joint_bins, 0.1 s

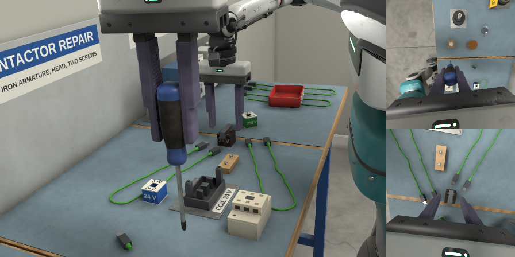R joints 102 52 -108 112 -86 80 -21, 424 -231 58, 0 0 -100, 99 -17 0, 62. L joints 143 62 -114 108 -60 106 132, 368 318 287, 1 0 -100, 100 -5 1, 29. Torso joints 387. Base. Camera 218 734 478, 27 -88 -40, -96 -26 -7

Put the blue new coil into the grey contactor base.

132 119 132 123 134 132 131 124 128 128 128 128 128 128 128 0 128 128 128 128
